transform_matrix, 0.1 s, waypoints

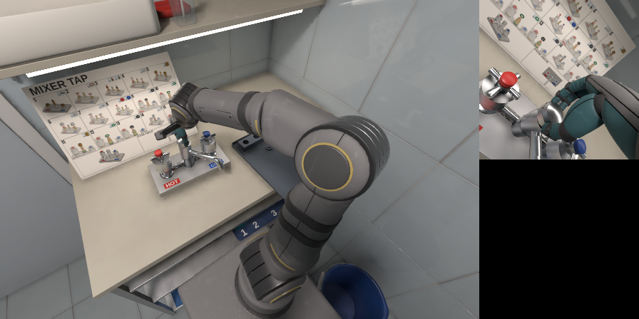R 479 -5 139, 0 0 -100, 100 -6 0, 30, tips 12 18 104, 21 60 105, 5 60 105. Base. Head -34 50. Camera 3 115 591, 53 -36 -76, -56 -83 0
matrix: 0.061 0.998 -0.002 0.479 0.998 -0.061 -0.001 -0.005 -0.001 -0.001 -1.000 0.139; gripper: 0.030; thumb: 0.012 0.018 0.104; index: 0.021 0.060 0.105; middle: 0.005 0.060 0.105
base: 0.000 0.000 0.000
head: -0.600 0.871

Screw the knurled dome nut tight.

matrix: 0.471 0.882 -0.001 0.480 0.882 -0.471 0.003 -0.005 0.002 -0.002 -1.000 0.139; gripper: 0.016; thumb: 0.014 0.033 0.100; index: 0.020 0.053 0.104; middle: 0.005 0.053 0.103
head: -0.602 0.872
